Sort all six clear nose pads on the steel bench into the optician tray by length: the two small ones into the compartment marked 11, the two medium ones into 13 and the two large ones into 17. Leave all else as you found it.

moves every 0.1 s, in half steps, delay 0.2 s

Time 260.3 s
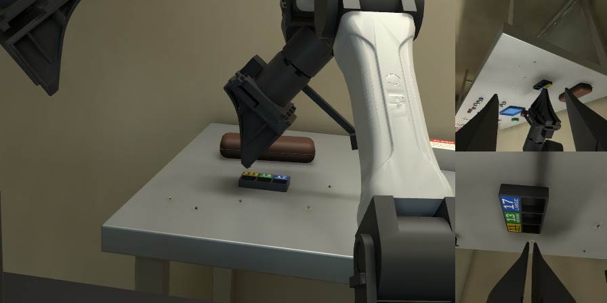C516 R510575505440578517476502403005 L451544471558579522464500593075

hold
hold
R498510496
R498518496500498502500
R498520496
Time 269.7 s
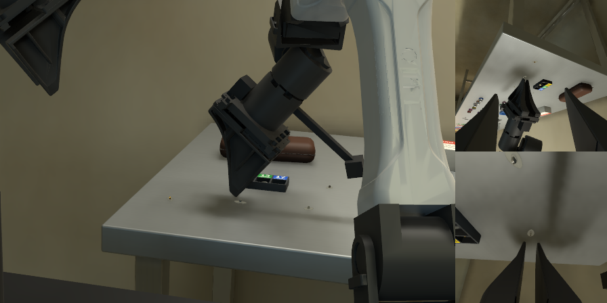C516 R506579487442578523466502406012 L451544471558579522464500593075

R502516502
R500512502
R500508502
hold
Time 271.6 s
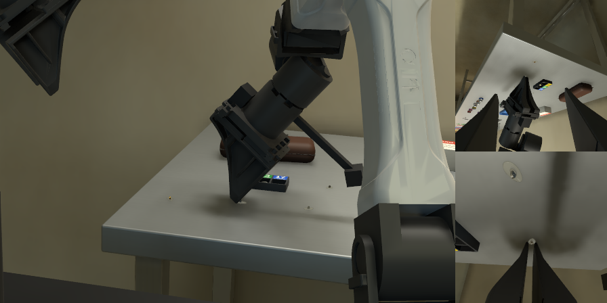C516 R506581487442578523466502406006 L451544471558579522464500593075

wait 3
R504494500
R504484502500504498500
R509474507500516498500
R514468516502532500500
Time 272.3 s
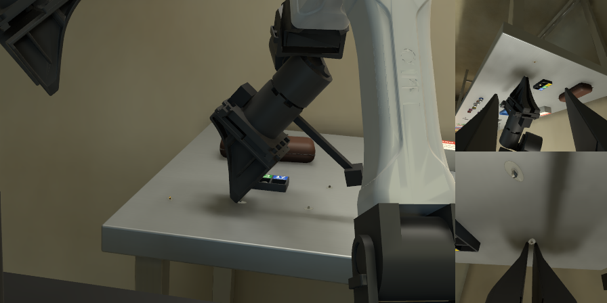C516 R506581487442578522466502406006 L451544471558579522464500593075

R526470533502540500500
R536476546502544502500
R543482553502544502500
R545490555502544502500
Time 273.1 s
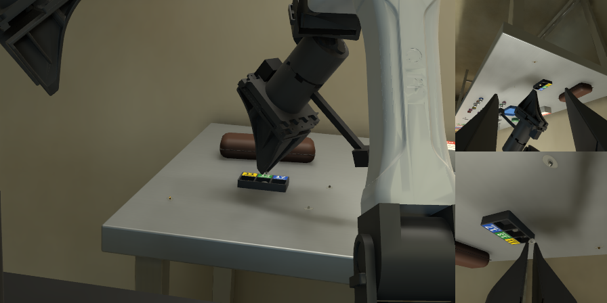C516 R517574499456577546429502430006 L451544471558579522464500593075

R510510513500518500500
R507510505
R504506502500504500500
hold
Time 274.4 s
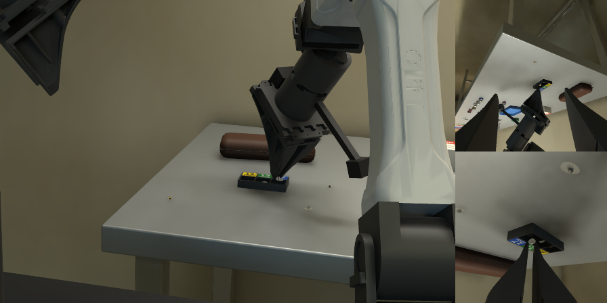C516 R521578504466577554416501446006 L451544471558579522464500593075

R500508500500500500504
hold
hold
hold
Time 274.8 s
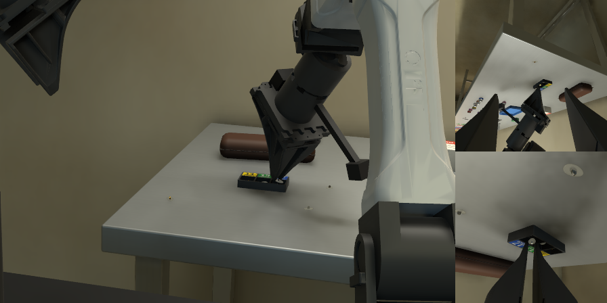C516 R521578505466577555416502446010 L451544471558579522464500593075

hold
R500492502
R498482500500502500500
R489472495500508500500
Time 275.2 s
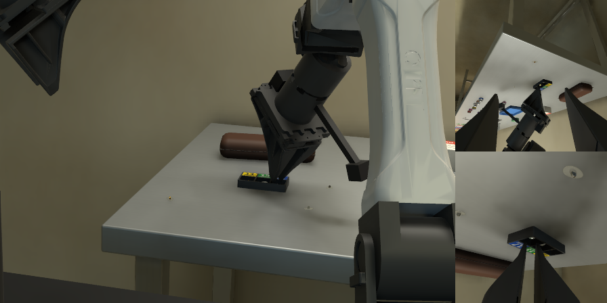C516 R521578505466577555416502446010 L451544471558579522464500593075

R476468487500514500503
R453470476500518502500
R429476464500520502500
R415484460500522502500
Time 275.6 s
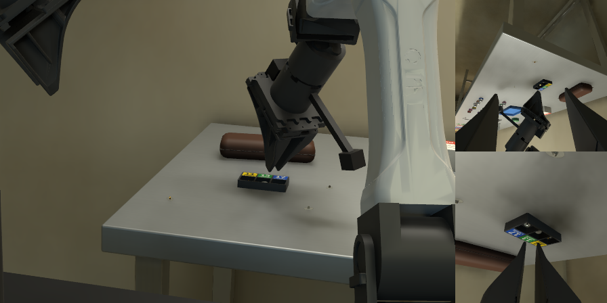C516 R518574503469577556413501451013 L451544471558579522464500593075

R407490461502522500500
R402500460502520500500
R402508460502520502500
R415516462500520502500
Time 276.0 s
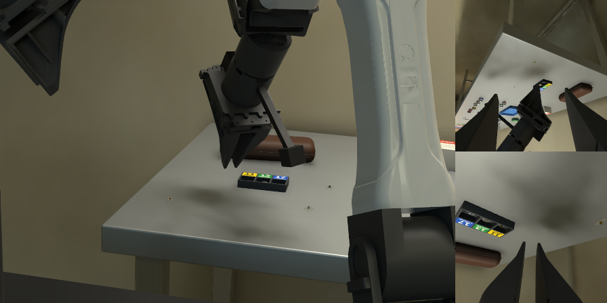C516 R502571495477577560407501463013 L451544471558579522464500593075

R430520468500520502500
R453524481502518502500
R472526489502514502500
R486522498
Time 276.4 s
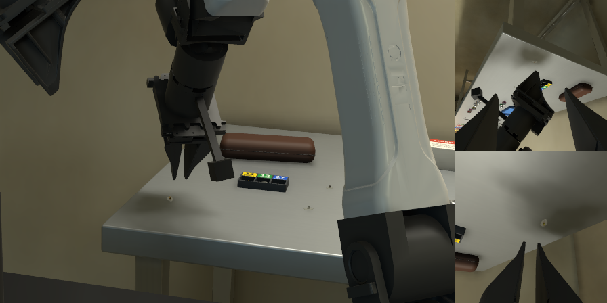C516 R486575488484576563403500476013 L452544471558579522464500593075

R494514501500504500500
R498508502
R500504502
hold
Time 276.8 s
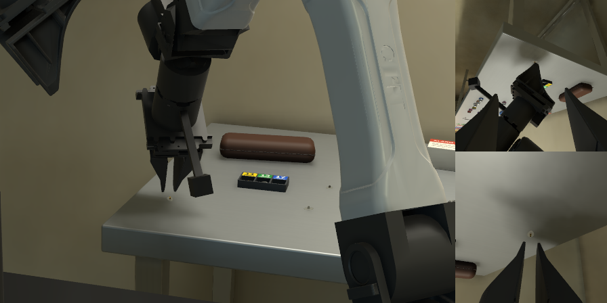C516 R484578488486576563402500479013 L451544471558579522464500593075

hold
R502508504
R502514504
R502516504
R502514504
R500510504
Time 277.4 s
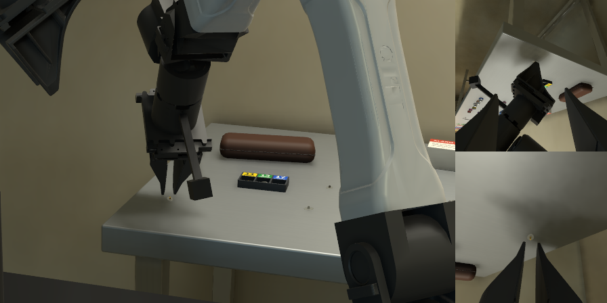C516 R484579488486576563402500479013 L451544471558579522464500593075

R500506502
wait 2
R502508500500502500497
R502508498
hold
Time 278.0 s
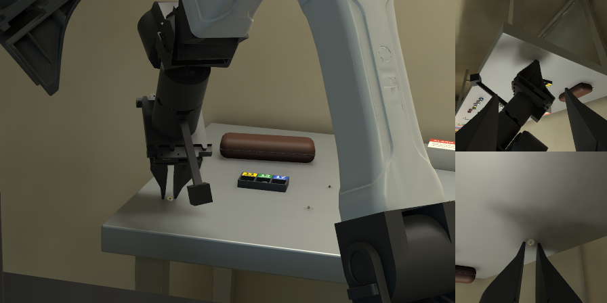C516 R484581488486576563402500479013 L451544471558579522464500593075

hold
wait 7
R504508500500500500497
R504506500
hold
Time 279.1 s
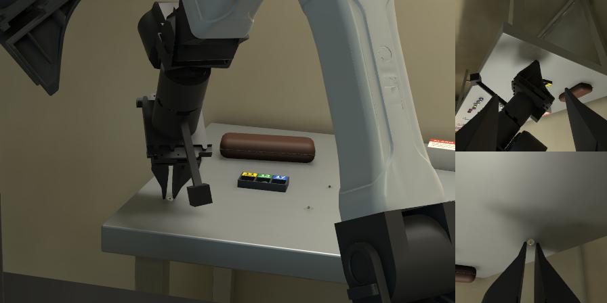C516 R484581488486576564402499479010 L451544471558579522464500593075

hold
hold
R502496498498500498496
R504484498498502498497
R510474503498514498500
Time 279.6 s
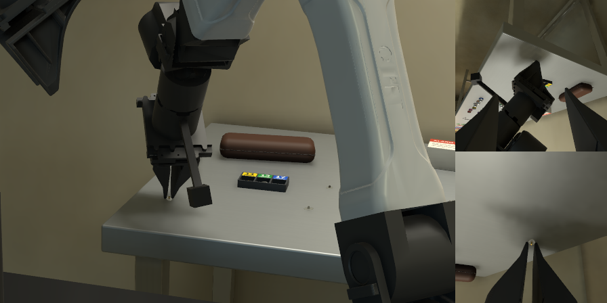C516 R484580488486575564402499479006 L451544471558579522464500593075

R519470508498528500509
R534472516500540502500
R549474520502548502509
R564480526502552500500
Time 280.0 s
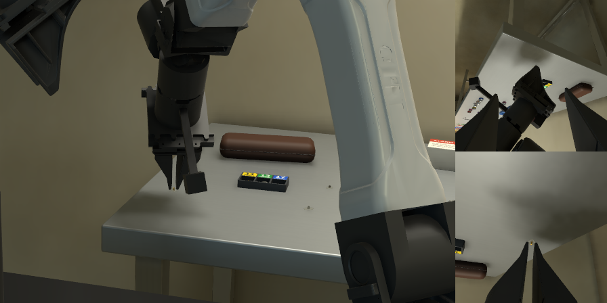C516 R487577489493576564400499490006 L452544471558579522464500593075

R572484530500554500509
R576492531500556500500
R578496529500556500500
R576500527500554500500
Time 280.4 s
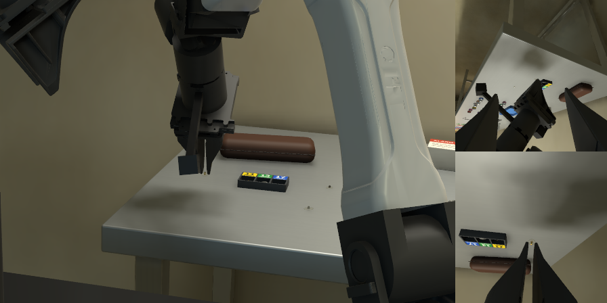C516 R498573494514576564403498523007 L452544471558579522464500593075

R574502525500554500500
R567506524500554500500
R561508521500554500500
R553510518500552500500
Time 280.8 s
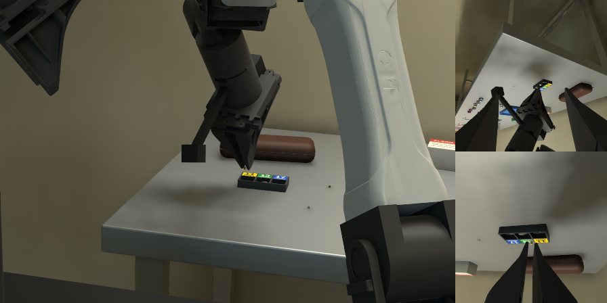C516 R512573500535576555417498556007 L451544471558579522464500593075

R542512513500546500500
R529514509500538500500
R521512504500528500500
R512510503
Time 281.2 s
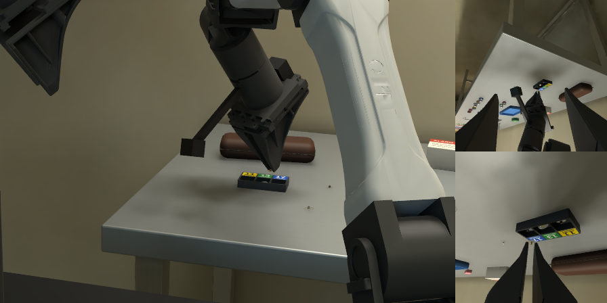C516 R521575503551576540441497580007 L451544471558579522464500593075

R506508501
R504506500500502498500
hold
hold
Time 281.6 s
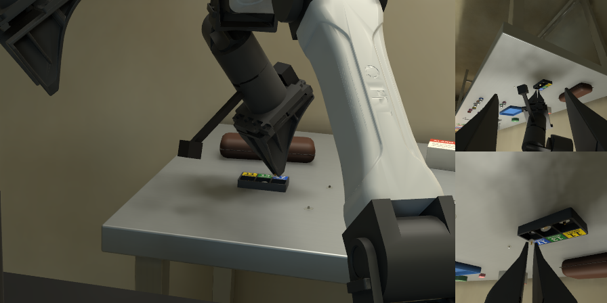C516 R522576504553576537446497584007 L451544471558579522464500593075

hold
R506506503
R509510505
R507510505
R502508504
R502508504
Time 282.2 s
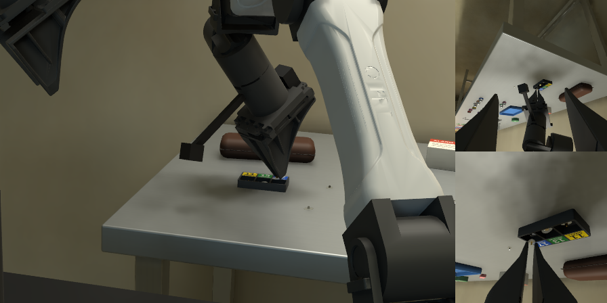C516 R523577504553576537446497584007 L451544471558579522464500593075

R502508502
R502508502
R502508500500500498510
R502506500500500498503
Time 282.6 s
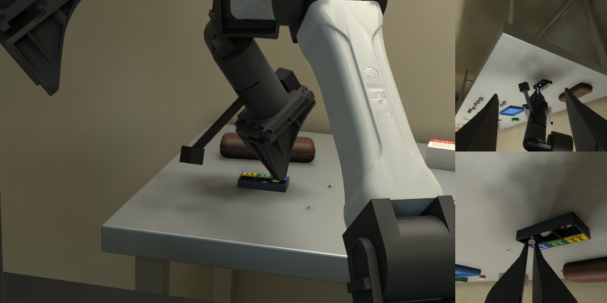C516 R523578504553576537446497584007 L451544471558579522464500593075

hold
hold
hold
hold
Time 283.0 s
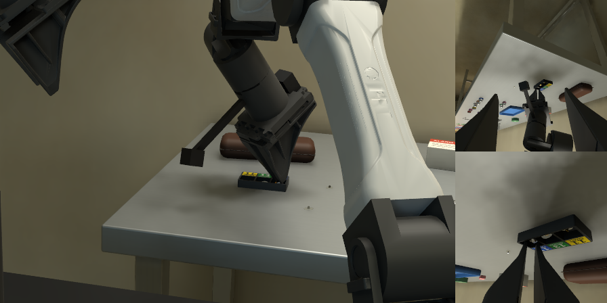C516 R523579504553576537446497584010 L451544471558579522464500593075

hold
R502492500
R504482500
R516476502500504500500
R531474504502508500504
R553480508502512500500
R569490508500512498500
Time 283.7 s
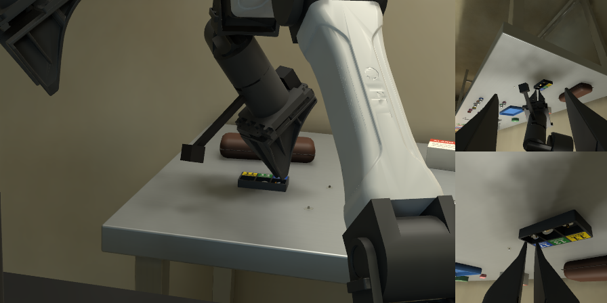C516 R524577504554576536447497585010 L452544471558579522464500593075

R574498509500512498500
R565506508500510500500
R549516506500508500497
R531520504500506500500
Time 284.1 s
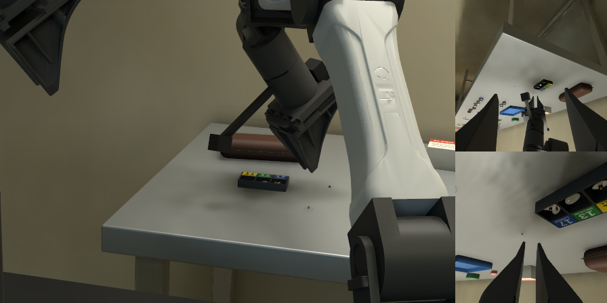C516 R535574506557576533453497588014 L451544471558579522464500593075

R514520500500504500500
R504516500
hold
hold
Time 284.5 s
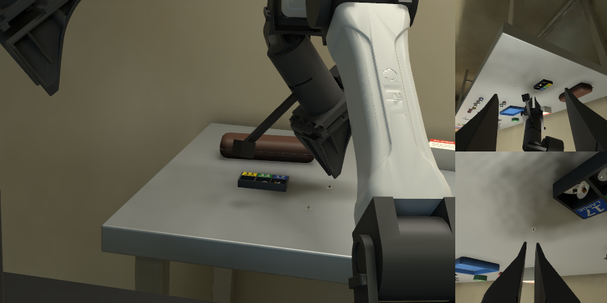C516 R542577507558576530457497590011 L452544471558579522464500593075

hold
R498512502
R496520502
R496520502
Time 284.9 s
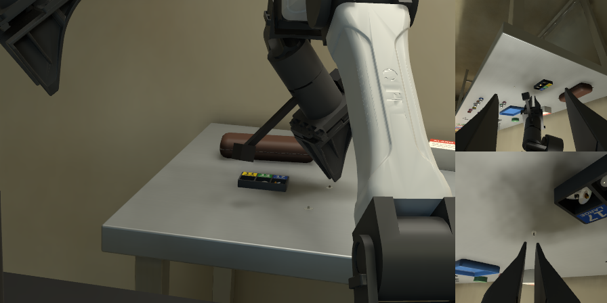C516 R542578507558576530457497590011 L452544471558579522464500593075

R498516502
hold
hold
hold
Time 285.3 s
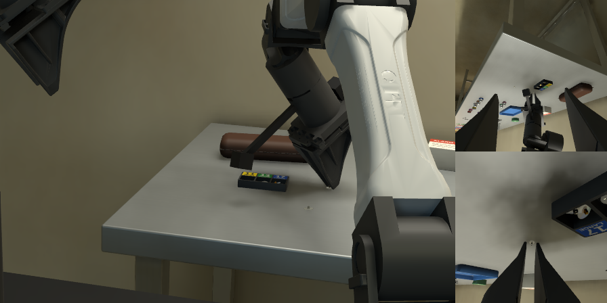C516 R542581507558576530457497590011 L451544471558579522464500593075

R496508500500500500497
hold
R496508498
hold
hold
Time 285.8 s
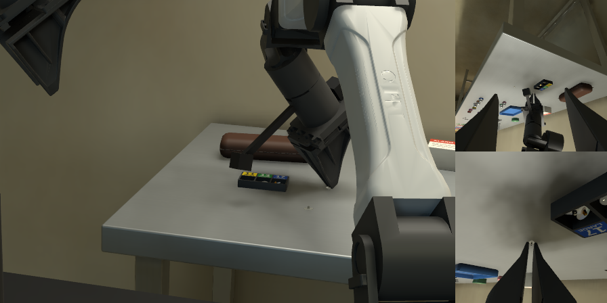C516 R542581507559575530457497590006 L452544471558579522464500593075

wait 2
R494496499
R492486499498498502500
R488478499498486502500
R482476500500470502500
